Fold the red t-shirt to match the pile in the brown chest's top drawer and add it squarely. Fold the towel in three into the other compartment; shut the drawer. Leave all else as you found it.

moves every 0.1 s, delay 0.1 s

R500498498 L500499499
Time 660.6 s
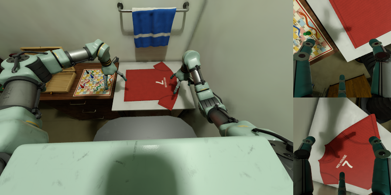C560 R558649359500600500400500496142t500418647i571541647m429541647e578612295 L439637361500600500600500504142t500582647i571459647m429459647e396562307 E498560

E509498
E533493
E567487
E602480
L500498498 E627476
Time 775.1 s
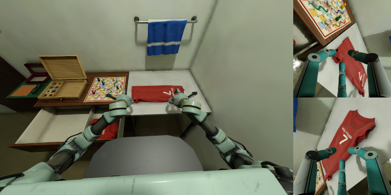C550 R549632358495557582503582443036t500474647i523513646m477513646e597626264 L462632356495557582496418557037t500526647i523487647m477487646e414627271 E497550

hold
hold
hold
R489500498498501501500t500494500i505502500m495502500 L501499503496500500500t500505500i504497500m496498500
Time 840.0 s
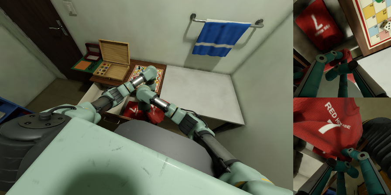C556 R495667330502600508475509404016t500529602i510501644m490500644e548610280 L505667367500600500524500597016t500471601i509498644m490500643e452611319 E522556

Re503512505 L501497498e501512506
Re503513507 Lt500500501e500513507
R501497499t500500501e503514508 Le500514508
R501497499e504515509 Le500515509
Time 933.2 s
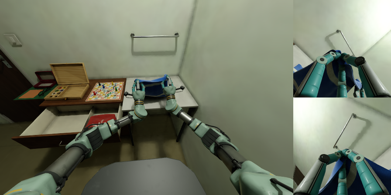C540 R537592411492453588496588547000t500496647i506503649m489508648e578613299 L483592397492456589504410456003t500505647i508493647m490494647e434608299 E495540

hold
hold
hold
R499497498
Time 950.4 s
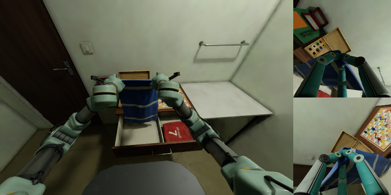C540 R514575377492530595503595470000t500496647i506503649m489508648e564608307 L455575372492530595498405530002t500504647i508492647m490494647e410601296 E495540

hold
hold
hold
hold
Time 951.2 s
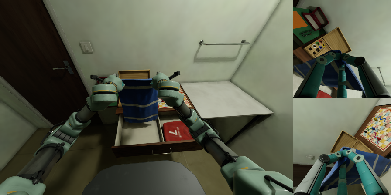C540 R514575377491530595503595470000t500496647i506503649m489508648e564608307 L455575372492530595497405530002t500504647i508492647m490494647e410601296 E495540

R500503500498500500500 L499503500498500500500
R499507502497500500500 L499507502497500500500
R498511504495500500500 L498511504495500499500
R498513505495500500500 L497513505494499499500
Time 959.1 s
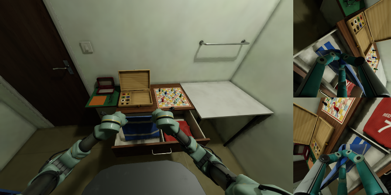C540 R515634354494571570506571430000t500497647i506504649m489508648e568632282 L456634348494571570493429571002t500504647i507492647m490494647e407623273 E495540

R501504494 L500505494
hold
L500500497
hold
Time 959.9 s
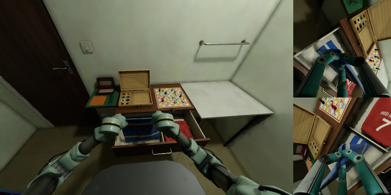C540 R515636352494571570506570429000t500497647i506504649m489508648e568632281 L456636346494572569493431572002t500504647i507492647m490494647e406624272 E495540

hold
hold
hold
hold
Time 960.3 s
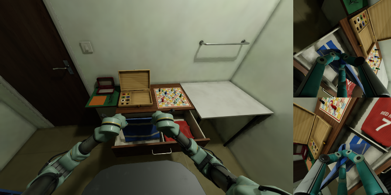C540 R515636352494571570506570429000t500497647i506504649m489508648e568632281 L456636346494572569493431572002t500504647i507492647m490494647e406624272 E495540

hold
R500502501499499500500 L500501502
R500505504 L499504505499499500500
R500508506 L499507507
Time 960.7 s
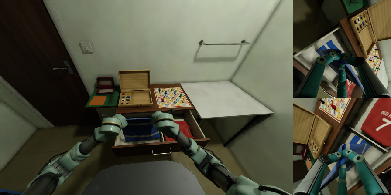C540 R515636353494572569506569428000t500497647i506504649m489508648e569632281 L456636347494572569493431572002t500504647i507492647m490494647e406624272 E495540

R500508507499500500500 L499508508
R500509508499500500500 L499509508499500500500
R501509508 L499509508
R500509508499499500500 L499509508499500500500
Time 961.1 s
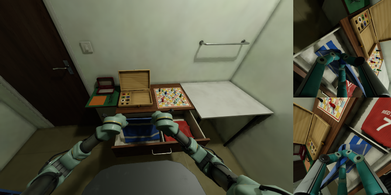C540 R515639355494573568507569428000t500497647i506504649m489508648e570631282 L456639349494573568493432573002t500504647i507492647m490494647e406623273 E495540

R501509507e501498502 L499509508499500500500
R500509507498500500500e500498502 L499509508
R500509507e500498503 L499509508499500500500e503500502
R500509508e501497504 L499509508
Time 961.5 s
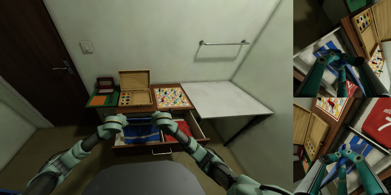C540 R515643357494574567507567426000t500497647i506504649m489508648e570631283 L456643352494574567493432573002t500504647i507492647m490494647e406623273 E495540

R500509508499499500500e502496505 L499509508499500500500
R500510509499499500500 L499509509498500501500
R500510510498499500500 L499510510
R500510511498500500500 L499510511498500501500
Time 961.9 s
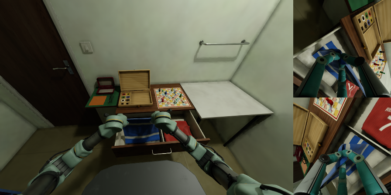C540 R514646360493575566507566426000t500497647i506504649m489508648e570630284 L455646355493575566493434575002t500504647i507492647m490494647e407623274 E495540

R500510511498500500500 L499510512498500501500
R500510511498500500500 L498510512498500502500
R500510511498500500500 L498510512498500502500
R500510511498500500500 L498510511498500502500
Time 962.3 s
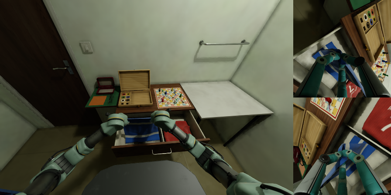C540 R514650363494576564507565424000t500497647i506504649m489508648e570629285 L455650358492576564494435576002t500504647i507492647m490494647e408622276 E495540

R500510512498500500500 L499510511498500502500
R499510512498500500500 L499510511498500502500
R499510512498500500500 L499510512498500502500
R500511511498500499500 L498510512498499501500
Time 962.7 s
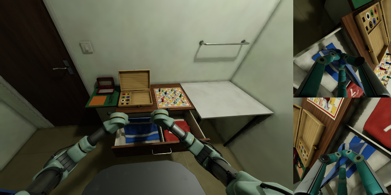C540 R514654367494578562507563422000t500497647i506504649m489508648e569628287 L455654362491577563495437577002t500504647i507492647m490494647e410621278 E495540

R500511511498500500500 L498510511497500501500
R500509510498500500500 L499509510
R500506509 L499507509498500502500
R500505507498500500500 L499505507498500502500
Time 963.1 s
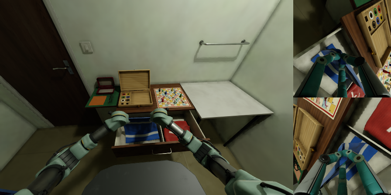C540 R513657370494579561507561421000t500497647i506504649m489508648e568627289 L454657365490579560496439579002t500504647i507492647m490494647e411620280 E495540

R500504506 L499504506
R500503504 L499503504
hold
hold
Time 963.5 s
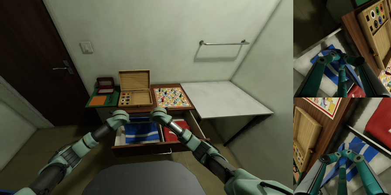C540 R513659372494580560507560420000t500497647i506504649m489508648e567626290 L454659367489580559496440580002t500504647i507492647m490494647e412620281 E495540

L499498500500500501500
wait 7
R501501501 L499501501
R501503503 L499503503499499501500
R500505504 L499506505
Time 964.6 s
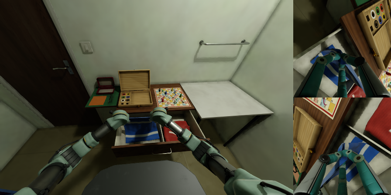C540 R513659372494580560507560420000t500497647i506504649m489508648e567626290 L454659367489580559497440580002t500504647i507492647m490494647e413620281 E495540

R500506505499500500500 L499507505
R500507505 L499507505499500502500
R500507505 L499507505
R500507505 L499507505
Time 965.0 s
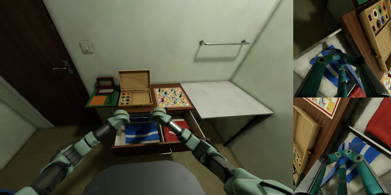C540 R513662374494581559507559420000t500497647i506504649m489508648e567625291 L454662369488580558497441581002t500504647i507492647m490494647e414619282 E495540

R501507505 L499507505499500501500
R501508505499499499500 L499508505499500501500
R501508504 L499508505499500502500
R501509504 L499509504
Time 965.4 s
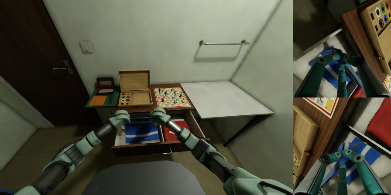C540 R513664376494581558508559419000t500497647i506504649m489508648e566625292 L454664370487581557497442581002t500504647i507491647m490494647e415619283 E495540

R500509503 L499509503499500502500
R501509503499500500500 L499509503499500502500
R500509503 L499509503499500502500
R501509504 L499510503
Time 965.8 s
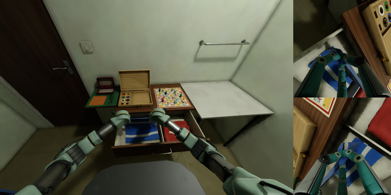C540 R513668377494582558508558419000t500497647i506504649m489508648e565624292 L454668371486581557498443582002t500504647i507491647m490494647e417619284 E495540

R501509503 L499509503499500502500
R501508502 L499509502
R501507500499500500500 L499508501
R501507499 L499507499499500502500
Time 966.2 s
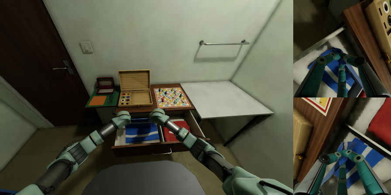C540 R513671378494582557508557419000t500497647i506504649m489508648e564624293 L454671372485582556499443582002t500504647i507491647m490494646e419619285 E495540

R501507498 L500507498
R501507498 L499507498m538522462
R501507498499500500500 L499507498
R501507498 L499507498499499501500
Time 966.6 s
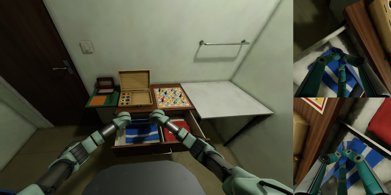C540 R513674378495582556508557418000t500497647i506504649m489508648e564625292 L454674372484582555500444583002t500504647i507491647m490494646e419620285 E495540

R501506498 L500506498
R501504498 L500505498
L499502498
hold
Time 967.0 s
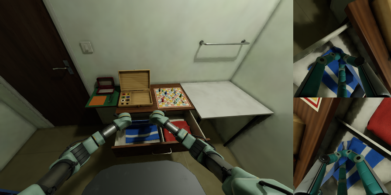C540 R513676377495583556508556418000t500497647i506504649m489508648e564625292 L454676372483582554499445583002t500504647i507491647m490494646e420620284 E495540

hold
hold
hold
hold
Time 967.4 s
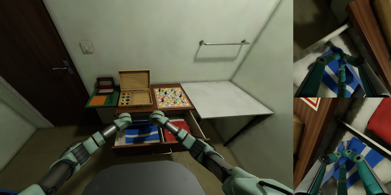C540 R513676377495583556508556418000t500497647i506504649m489508648e564625292 L454676372483582554499445583002t500504647i507491647m490494646e420620284 E495540

R502501497499500500500 L500501497499500501500
R502503494 L500503494
R503504492498500500500 L501504491498500502500
R503505491498500500500 L501505490497500502500
R503505491497500499500 L501505490497500502500
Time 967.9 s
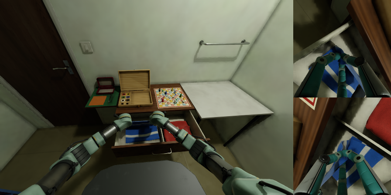C540 R513677376495584555508555417000t500497647i506504649m489508648e564626291 L454677370482583553500446584002t500504647i507491647m490494646e421621284 E495540

R503505490 L501505490497500502500
R503505490497500499500 L501505491
R503506490 L501505491498500502500
R503507491497500500500 L501507491497500502500
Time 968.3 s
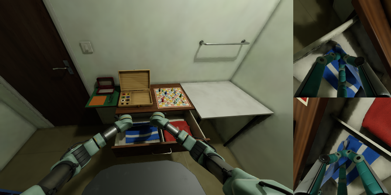C540 R514679373495585552508552415000t500497647i506504649m489508648e564626290 L455679368481584551501448586002t500503647i507491647m490494646e421622283 E495540

R503508491 L501508491
R503509491497500500500 L501509491497499502500
R503509491 L501510490497499502500
R503509491497500500500 L501510490
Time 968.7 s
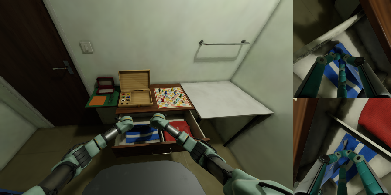C540 R514682371495586550508550414000t500497646i506504649m489508648e565627289 L455682365480585549501451587002t500504647i507491647m490494646e423623282 E495540

R503510491497500500500 L501510490497500501500
R503510491e497504496 L500509491497500501500
R503510491497500499500 L500509491497499502500
R503509491 L500510491497499502500
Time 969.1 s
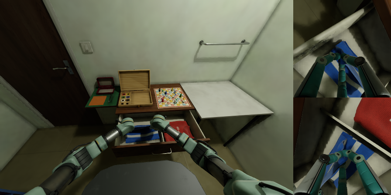C540 R515686368495588548508548413000t500497646i506504649m489508648e565628288 L456685362479586546501453588002t500503647i507491647m490494646e424624281 E495540

R503509491497500499500 L501510491497499502500
R503508492 L500509492
R503507493497500500500 L500507494498500501500
R502506494 L500506495498500501500
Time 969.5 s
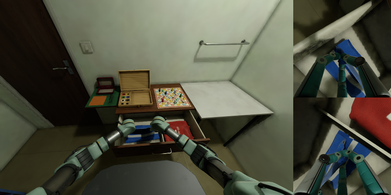C540 R515689366496589545509545411000t500497646i506504649m489508648e564629287 L456689360477587544501455590002t500503647i507491647m490494646e425625281 E495540

R502506495498500500500 L500505495497499502500
R502505495498500500500 L500505495
R502505496498500500500 L500505495497499502500
hold
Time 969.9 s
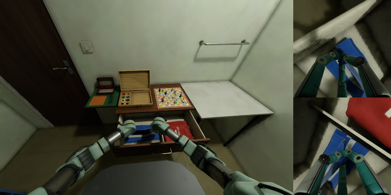C540 R515691364496590543508543410000t500497646i506504649m489508648e564629286 L457691359476588541501458591002t500504647i507491647m490494646e427625281 E495540

hold
hold
L498499499500500500500
hold
hold
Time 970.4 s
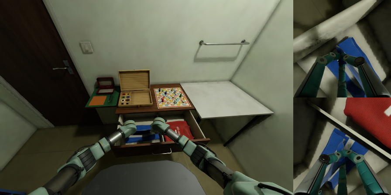C540 R516692364496590542508543410000t500497646i506504649m489508648e564630286 L457692358476588540501459591002t500504647i507491647m490494646e427625281 E495540

R502501497499500499500 L499501497499500501500
R502504495498500499500 L499504495
R502506494497500499500 L500506493498499501500
R502507493 L499507493498499501500
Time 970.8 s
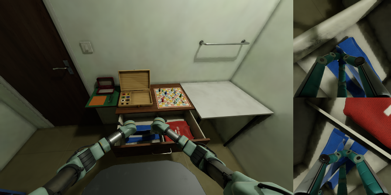C540 R516692363496591541508542409000t500497646i506504649m489508648e564630286 L457692357475588540502460591002t500504647i507491647m490494646e427626281 E495540

R503507493497500500500 L500507492497499501500
R503507493497500500500 L499508492497499501500
R503507493497500499500 L500508492497499500500
R503507493497500499500 L499508492497499500500
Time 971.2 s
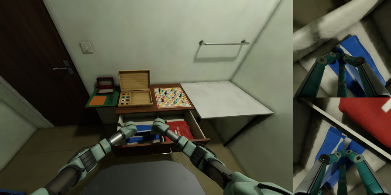C540 R516695361496592539508539408000t500497646i506504649m489508648e564630286 L457695355475589537501462593002t500504647i507491647m490494646e428626280 E495540

R502507493 L500507492
R503507494497500499500 L499507492498499501500
R503507494 L499507493498499501500
R503506494498500500500 L499506493497499501500
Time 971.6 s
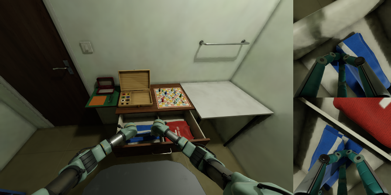C540 R516698359497593536509536407000t500497646i506504649m489508648e563630285 L457698353475590535500464593002t500504647i507491647m490494646e429627280 E495540

R502505495498500500500 L499506493
R502505495498500500500 L499505493498500501500
R503505495498500500500 L499505493498500501500
R503505495498500500500 L499505494498499501500
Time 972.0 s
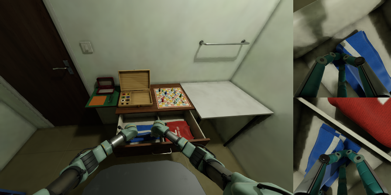C540 R516700358497594534509534406000t500497646i506504649m489508648e563631285 L458700351474591532500466594002t500504647i507491647m490494646e430627279 E495540

R503505495498500500500 L499505494498499501500
R503505495498500499500 L499505494498499501500
R502505495498500499500 L499505493498499502500
R502504495498500499500 L499505493
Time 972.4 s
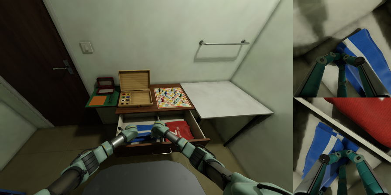C540 R517702357497595532509532406000t500497646i506504649m489508648e563631285 L458702350474592530499468595002t500504647i507491647m490494646e431628279 E495540

R502503496 L499503495498500501500
hold
hold
hold
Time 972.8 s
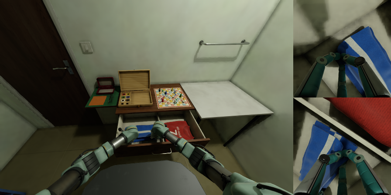C540 R517703356498595531509531405000t500497646i506504649m489508648e562631285 L458703348473592529499470595002t500504647i507491647m490494646e432628279 E495540

R502499499
hold
Rt500532474i458475454m541475459 Lt500467474i463526461m537522463
R502499498499500500500t500521483i468481469m532480472 L498499498t500478483i472520474m529517475
Rt500499495i492495489m511492490 L499499498499499501500t500501495i494508492m508505492
R502498497t500482500i511507497m494502498 L499499497t500518500i511498499m491496500
R501498497498500501500t500481501i514510499m491505499 L499498497498499501500t500520501i514496500m489493501
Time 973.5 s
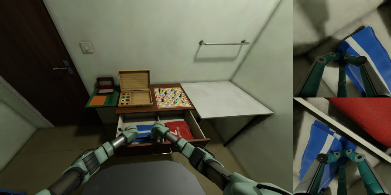C540 R517703355498595530509530405005t500491644i508502645m487507646e562631285 L458703348472592528499471596008t500510645i510493645m489495644e432628279 E495540

R500497496497500501500t500482503i515512501m491506500 L500497496497499500500t500518501i514494501m488492502
R499497495496500500500t500494501i509506501 L501496495496499499500t500507500i507496501m494496501
R499496494496500500500i502501500m499501500 L501496495496499499500t500501500i501499500
R498496493495500500500t500502500i499499501 L501496494496499499500t500498500i499500500m501500500
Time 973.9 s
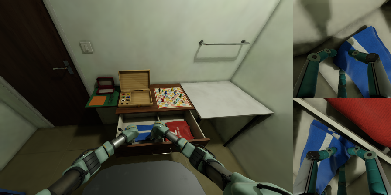C540 R517703354498596527509527404033t500476647i521513646m479512646e562631285 L458703347472593524498474597035t500526646i522488646m478488646e432628279 E495540

R499495493495500500500 L501496494495499499500
R499495494495500500500 L501495494495499499500
R499496494495500499500 L501495494495498499500
R499496494495500499500 L501495494495498499500
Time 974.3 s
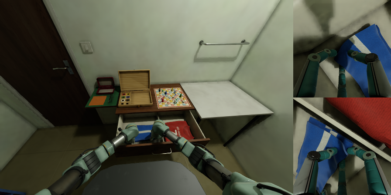C540 R517702352498598521509522403030t500477647i520512647m480512646e562630286 L458702345473594519497479598033t500525646i521488646m479488646e433628279 E495540

R499496494494500499500 L501496494495498499500
R499495493495500499500 L500495493495499499500
R499491494496500500500 L500492494496499499500
R499487495497500500500 L500488495497499499500
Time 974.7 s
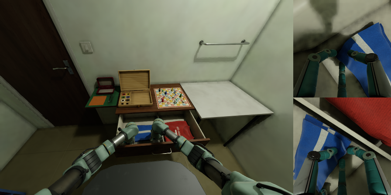C540 R517701350499599516509516402030t500477647i520512647m480512646e561630286 L458701343474595514495484599033t500525646i521488646m479488646e433628280 E495540

R500484496497500500500 L500485496
R500483496 L500483496498500500500
R501483496497500500500 L500482496498500500500
R501481496 L500481497498500500500
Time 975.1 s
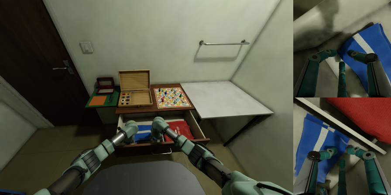C540 R517697349498599513509513401030t500477647i520512647m480512646e562629287 L458697342474596512494486599033t500524646i521488646m479488646e432627280 E495540

R502475496499500500500 L500475497
R504468496501500500500e508499499 L499468497501500499500
R506462496503500500500 L499462498503500499500
R506459496504500500500 L499459498504500499500
